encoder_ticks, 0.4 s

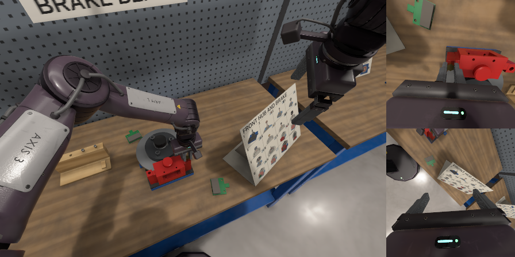R joints 154 52 -122 121 -82 27 -107, 444 -236 521, 29 0 -96, 94 -19 28, 110. L joints 95 -2 -137 71 -45 19 -170, 520 22 128, 0 0 -100, -37 93 0, 16. Torso joints 931. Base. Head 0 50. Camera 134 -3 787, 63 0 -77, 0 -100 0
3802,2640,656,3419,1113,2353,834,110,3128,2029,490,2856,1531,2260,113,16,931,0,0,2048,2048,2621

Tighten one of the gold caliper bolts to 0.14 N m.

3803,2641,656,3420,1112,2353,834,110,3126,2028,489,2854,1530,2260,113,31,931,0,0,2048,2048,2621
